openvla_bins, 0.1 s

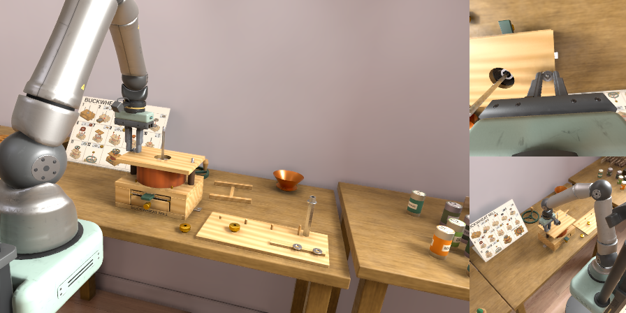R -325 -28 1074, -11 95 30, -97 -16 17, 23. Base. Camera 499, 10 -95 -30

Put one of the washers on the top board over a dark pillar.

128 128 128 128 128 128 0 128 128 128
